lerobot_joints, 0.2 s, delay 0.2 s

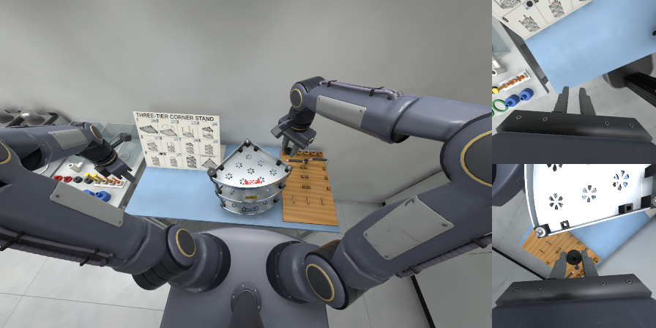R joints -24 19 -2 99 -19 70 -105, 417 -117 321, 0 0 -100, 70 71 0, 28. L joints 30 8 -12 107 -17 53 -64, 309 476 231, 0 0 -100, -50 -86 0, 20. Torso joints 524. Base. Camera 42 6 785, 55 4 -83, 8 -100 0
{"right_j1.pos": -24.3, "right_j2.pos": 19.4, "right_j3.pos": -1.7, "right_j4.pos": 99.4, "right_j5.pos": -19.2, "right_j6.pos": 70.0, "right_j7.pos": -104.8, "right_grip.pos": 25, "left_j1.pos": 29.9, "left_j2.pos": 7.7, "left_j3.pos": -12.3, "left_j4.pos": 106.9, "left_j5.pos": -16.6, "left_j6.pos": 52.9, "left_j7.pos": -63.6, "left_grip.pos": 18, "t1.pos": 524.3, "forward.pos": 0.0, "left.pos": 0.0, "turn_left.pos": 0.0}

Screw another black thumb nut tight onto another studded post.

{"right_j1.pos": -28.8, "right_j2.pos": 29.3, "right_j3.pos": 8.6, "right_j4.pos": 81.5, "right_j5.pos": -20.4, "right_j6.pos": 82.4, "right_j7.pos": -128.8, "right_grip.pos": 0, "left_j1.pos": 29.9, "left_j2.pos": 7.7, "left_j3.pos": -12.3, "left_j4.pos": 106.9, "left_j5.pos": -16.6, "left_j6.pos": 52.9, "left_j7.pos": -63.7, "left_grip.pos": 18, "t1.pos": 524.4, "forward.pos": 0.0, "left.pos": -0.1, "turn_left.pos": 0.0}
